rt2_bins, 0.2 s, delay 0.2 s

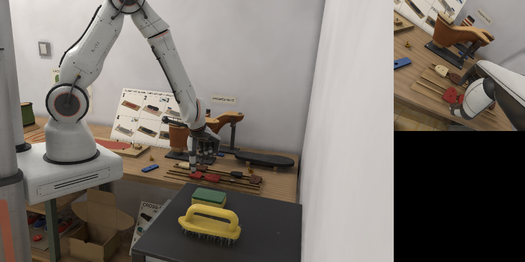R 529 -102 69, 0 0 -100, 91 40 0, 40, tips 21 24 176, 21 109 178, 9 62 105, -14 57 94, -31 55 85. Base. Camera -328 -963 577, 67 69 -29, 72 -69 5

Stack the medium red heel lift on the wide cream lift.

0 128 129 118 128 128 128 180 128 128 128 128 128 128 128 128 128 128 128 128 128 128 128 128 128 128
